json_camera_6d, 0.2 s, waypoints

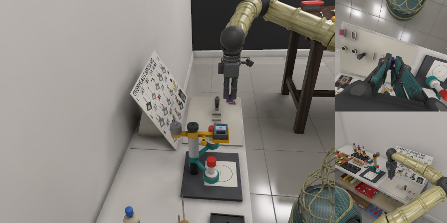R 253 -74 1124, 8 83 55, -16 56 -82, 11. Camera 1529, -8 -83 -55
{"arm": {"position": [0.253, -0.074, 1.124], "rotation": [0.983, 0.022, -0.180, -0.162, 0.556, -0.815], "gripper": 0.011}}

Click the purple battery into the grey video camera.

{"arm": {"position": [0.220, -0.055, 1.028], "rotation": [0.982, 0.027, -0.186, -0.170, 0.554, -0.815], "gripper": 0.000}}
